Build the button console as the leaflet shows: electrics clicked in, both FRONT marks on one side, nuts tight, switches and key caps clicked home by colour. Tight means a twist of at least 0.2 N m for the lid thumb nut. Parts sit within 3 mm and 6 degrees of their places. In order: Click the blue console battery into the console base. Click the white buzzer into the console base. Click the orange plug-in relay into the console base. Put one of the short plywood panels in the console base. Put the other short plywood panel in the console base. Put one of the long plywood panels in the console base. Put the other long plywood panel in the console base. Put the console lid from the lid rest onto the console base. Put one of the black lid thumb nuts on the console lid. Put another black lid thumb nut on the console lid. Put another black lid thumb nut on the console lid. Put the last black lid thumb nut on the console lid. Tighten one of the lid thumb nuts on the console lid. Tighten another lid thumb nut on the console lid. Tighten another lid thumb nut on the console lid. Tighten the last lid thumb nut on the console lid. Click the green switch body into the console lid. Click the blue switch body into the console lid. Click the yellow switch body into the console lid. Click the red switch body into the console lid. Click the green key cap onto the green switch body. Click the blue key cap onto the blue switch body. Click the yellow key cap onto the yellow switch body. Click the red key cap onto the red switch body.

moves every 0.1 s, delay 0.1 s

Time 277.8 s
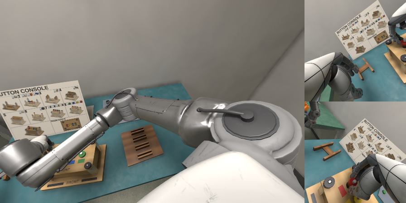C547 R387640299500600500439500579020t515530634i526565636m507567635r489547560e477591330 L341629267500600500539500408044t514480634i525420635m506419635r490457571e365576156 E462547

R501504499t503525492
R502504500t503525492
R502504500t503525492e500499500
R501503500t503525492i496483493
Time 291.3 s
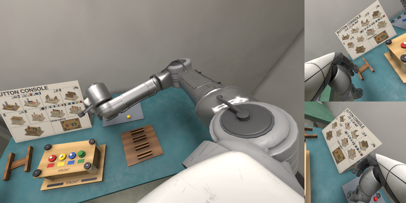C547 R426634352500600499425500567050t513518634i525584635m507584635r489544571e529577362 L340629267500600500539500408044t514480634i525420635m506419635r490457571e364576156 E462547

R511518560500503501500
R510522558500503501500
R510525555501503501500
R508529546501503500500e499508497
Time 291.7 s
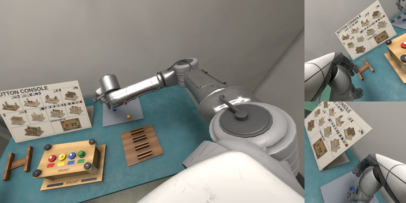C547 R430644380500600499429501570050t513518634i525584635m507584635r489544571e537578362 L340629267500600500539500408044t514480634i525420635m506419635r490457571e364576156 E462547

R507532536e495511496
R504529522501501501500e494514495
R503525511501501501500
R502515503
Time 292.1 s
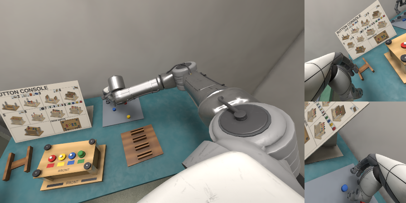C547 R432655391500600499430501571050t513518634i525584635m507584635r489544571e536581361 L340629267500600500539500408044t514480634i525420635m506419635r490457571e364576155 E462547

hold
hold
hold
R500502499t500502500i500499500m500498500
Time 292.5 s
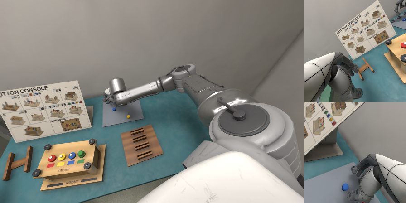C547 R432658391500600500430500572050t513518634i525584635m507584635r489544571e536583360 L340629267500600500539500408044t514480634i525420635m506419635r490457571e364576156 E462547

R500505499t501505500i500495500m500495500
R501510499m500495500
R501513499t501505500i500495500m500495500
R501516499t501505500i500495500m500495500
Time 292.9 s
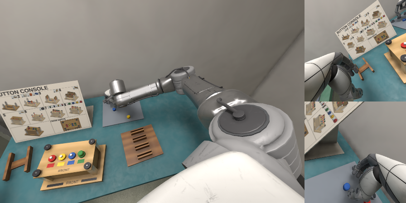C547 R432661391500600500430500572041t514522634i525580636m507579635r489544571e535585359 L340629267500600500539500408044t514480634i525420635m506419635r490457571e364576156 E462547

R501518499i500495500m500495500
R502518500t501505500i500495500m500495500
R501515499t501505500i500495500m500495500
R502511500t501505500i500495500m500495500
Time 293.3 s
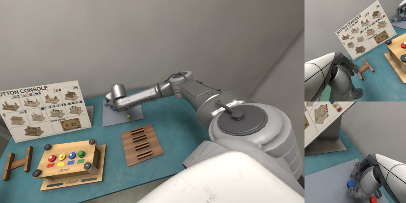C547 R432668391500600500430500572030t515528634i525574636m507573635r489544571e534590357 L340629267500600500539500408044t514480634i525420635m506419635r490457571e364576156 E462547

R501507500t501505500i500495500m500495500
R501503500t501505500i500495500m500495500
Rt501505500i500495500m500495500
R501500499t501505500i500494500m500494500
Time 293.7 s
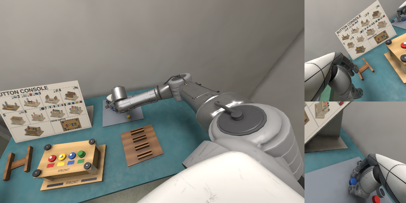C547 R432671391500600500430500572018t516533635i525567636m507567636r489544571e533592356 L340629267500600500539500408044t514480634i525420635m506419635r490457571e364576156 E462547

Rt500502499i500499499m500499499
Rt501509497i499496498m500496497r500500499
R501501499t502517494i499494497m500493496r500500497
Rt502523493i499491497m499490496
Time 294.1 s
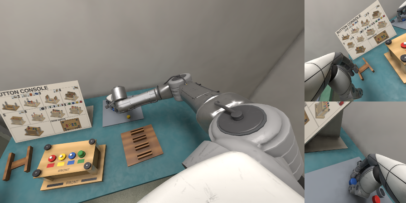C547 R432671391500600500430500572016t516533634i525566635m507566635r489544570e533592356 L340629267500600500539500408044t514480634i525420635m506419635r490457571e364576156 E462547

Rt502521493r500500497
R501500500t502520493i498491497r500500497
Rt502519494i498490497m500490496r500500497
R501498500t502519494r500500497
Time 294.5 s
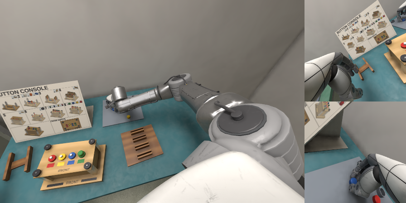C547 R431671391500600500430500572014t516535634i526566635m506566635r489544566e533592356 L340629267500600500539500408044t514480634i525420635m506419635r490457571e364576156 E462547

R501490499t501519494r500501497
R501479498t501519494r500501497e501488506
R499467492t501519494r500501497e502480509
R497460483500499500500t501520493r500501498e503478510
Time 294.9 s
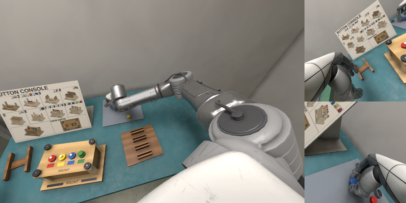C547 R431664390499600500430499572014t516535634i526565635m506566635r489545562e534588358 L340629267500600500539500408044t514480634i525420635m506419635r490457571e364576155 E462547

R493458468500498500500t501520493
R490460455500498499500t501520493r500502499
R487465446499497499500t501519494
R486470443499497499500t501519494e484493501
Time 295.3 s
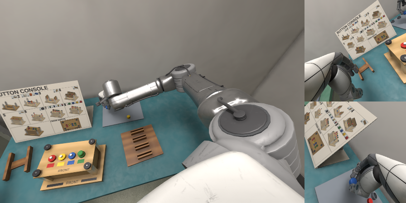C547 R427647373499600501428499569014t516535634i526565635m506566635r489547560e534582361 L340629267500600500539500408044t514480634i525420635m506419635r490457571e364576156 E462547

R486475440499497500500t501519494e479496499
R485478439500496500500t501519494e475500497
R485480438500496499500t501519494e471503495
R485480437499496499500t501520493e466502493
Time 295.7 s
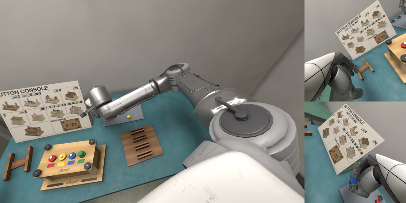C547 R420638348499600501425499566014t516535634i526565635m506566635r489547560e525582360 L340629267500600500539500408044t514480634i525420635m506419635r490457571e364576156 E462547

R485480437499497499500t501520493e463502491
R485482437499497500500t501520494e460503488
R485485437500497500500t501519494e457504485
R486490439500497499500t501519494e456506481
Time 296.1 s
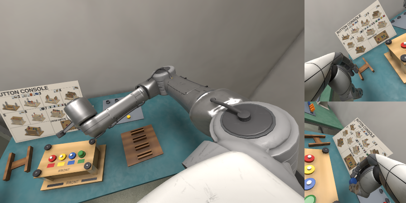C547 R414631322499600500422499563014t516535634i526565635m506566635r489547560e509583355 L341629267500600500539500408044t514480634i525420635m506419635r490457571e364576156 E462547

R487499444500497499500t501519493e461510479
R489508453t501519493e468513478
R494516469499499500500t501519493e481513483
R498518484499499500500t501519494
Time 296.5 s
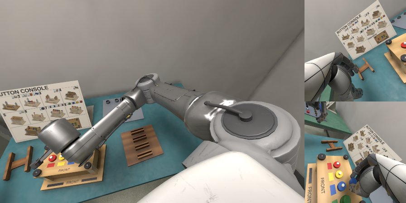C547 R409633304500600501421500561014t516535634i526565635m506566635r489547560e498587349 L341629267500600500539500408044t514480634i525420635m506419635r490457571e365576156 E462547

R500513495t501519494
Rt501519494
Rt501519494
Rt501519494
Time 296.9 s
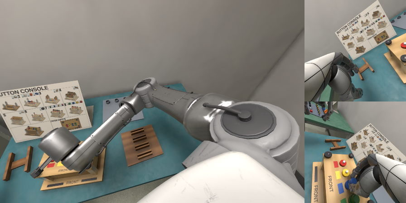C547 R408637302500600500420500560014t516535634i526565635m506566635r489547560e496590345 L341629267500600500539500408044t514480634i525420635m506419635r490457571e364576156 E462547

R502499500t501519494
R503501500500500501500t501519494
R503503501t501519494
R502504501t501519494
R502505500t501519494
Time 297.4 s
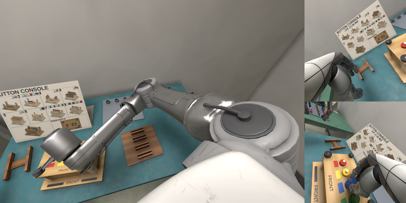C547 R409638302500600500420500560014t516535634i526565635m506566635r489547560e497591346 L341629267500600500539500408044t514480634i525420635m506419635r490457571e364576156 E462547

R502505499t501519493
R501505499t501519493
R501505500t500519493
R502506500t500519494
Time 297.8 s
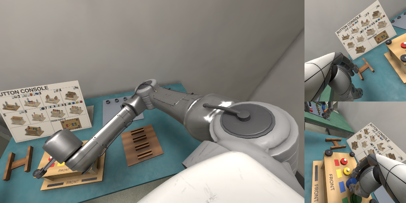C547 R409641302500600500420500560014t516535634i526565635m506566635r489547560e497592345 L341629267500600500539500408044t514480634i525420635m506419635r490457571e364576156 E462547

R502505500t500519494m500491496
R502507500t500519494
Rt500519494
Rt500519494
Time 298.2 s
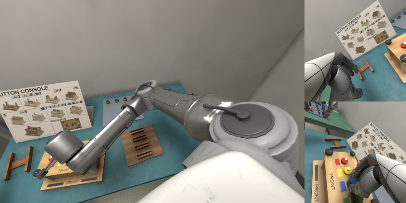C547 R408642302499600500420499560014t516535634i526565635m506565634r489547560e497593345 L340629267500600500539500408044t514480634i525420635m506419635r490457571e364576157 E462547

Rt500520494
Rt500520494
Rt500515495i498493497m500494498
Rt500505498i499498499m500498499
R502503501t500499500i500501500m500501500
hold
Ri500501500m500501501
Rt500500499i500501500m500502501
R502500500t500498499i500503500m500505501
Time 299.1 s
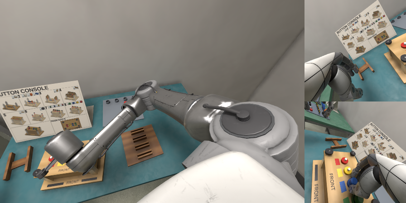C547 R408642302499600500420499560017t516532634i526566635m506565633r489547560e498593345 L341629267500600500539500408044t514480634i525420635m506419635r490457571e364576156 E462547

R502493500t499494500i500507500m500510502r500499503
R503483501t498490500i500510500m500516502r500497506
R507472507t498489500i500512500m500514501r500497507e501483510
R513466515501501500500t498490500i500511500m500509500r500498507e508479516
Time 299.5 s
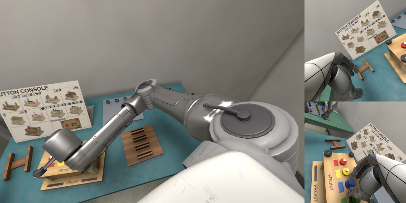C547 R410636303499600500420500560040t514523634i526577635m506580635r489544566e498590347 L341629267500600500539500408044t514480634i525420635m506419635r490457571e365576156 E462547

R522472530500502500500t499494500e524481522
R531484543500502500500r500500503e541485525
R536497551500502500500e552489524
R537505553500503500500r500500501e555492520
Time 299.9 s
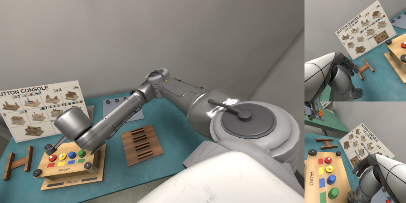C547 R419629316499600500422499562051t513517634i526584635m506584635r489543570e508585354 L341629267500600500539500408044t514480634i525420635m506419635r490457571e365576156 E462547

R537510552500504499500e555493516
R536512551500504499500e554494511
R536514550500503500500e553493507
R536515551500503500500e551491505
